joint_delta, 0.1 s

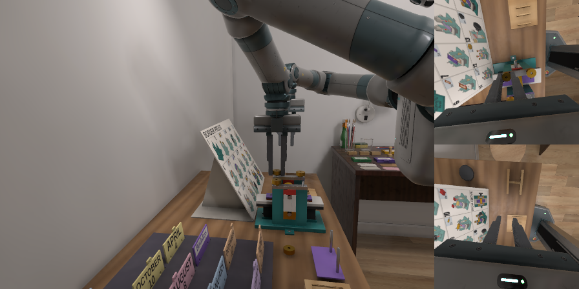R joints 100 58 -88 131 -79 94 -21, 453 -272 177, 0 1 -100, -100 -8 0, 32. L joints 121 11 -117 122 -72 59 19, 436 0 138, 0 0 -100, -98 -18 0, 23. Torso joints 663. Camera 281 793 363, 39 -90 -17, -92 -39 -3

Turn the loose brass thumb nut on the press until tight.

R500501500501500500500500 L461518544501475546148477
